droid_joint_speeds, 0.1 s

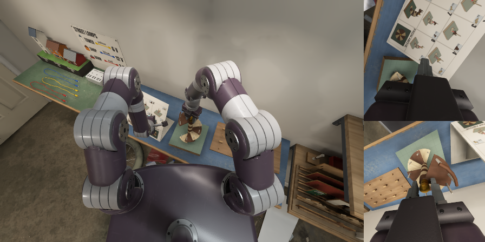R joints -20 41 33 79 0 28 -126, 459 -46 251, 0 0 -100, 56 83 -1, 34. L joints -2 42 41 108 -1 -51 90, 454 170 224, 63 -4 -77, 77 -4 63, 0. Torso joints 965. Base. Camera 10 1 1004, 50 1 -87, 1 -100 0

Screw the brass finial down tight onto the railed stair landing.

[-0.01, 0.01, 0.00, 0.00, -0.03, 0.01, -2.00, 0.64, 0.00, 0.00, 0.00, 0.00, 0.00, 0.00, 0.00, 1.00, 0.000, 0.000, 0.000, 0.00]
